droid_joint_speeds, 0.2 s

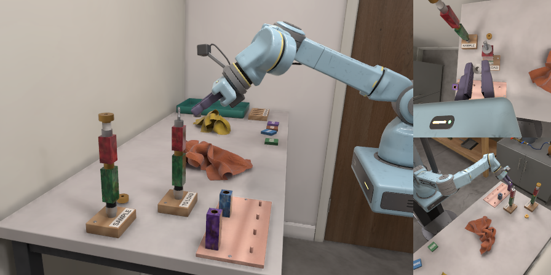R joints 6 68 88 101 90 -96 119, 602 350 247, 75 15 -64, 19 -98 -1, 15. Torso joints 525. Base. Camera 420 1055 399, 21 -93 -29, -97 -23 3

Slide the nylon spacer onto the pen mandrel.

[0.03, -0.05, 0.07, -0.33, 0.12, -0.01, -0.21, 1.00, 0.008, 0.000, 0.000, 0.00]
